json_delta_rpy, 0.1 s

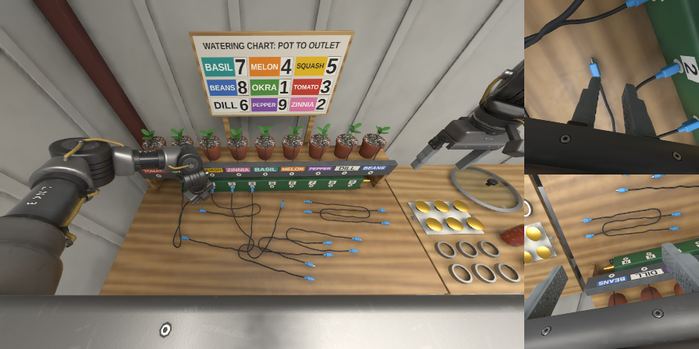R 428 -466 440, 0 0 -100, 0 100 0, 110. L 525 271 94, 14 17 -97, 78 -62 0, 27. Base. Head 0 52. Camera 126 0 783, 62 0 -79, 0 -100 0

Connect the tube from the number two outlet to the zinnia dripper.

{"left": {"position": {"x": -4.2, "y": 2.6, "z": -0.5}, "rotation": {"roll": 0.2, "pitch": -0.1, "yaw": 6.7}}}
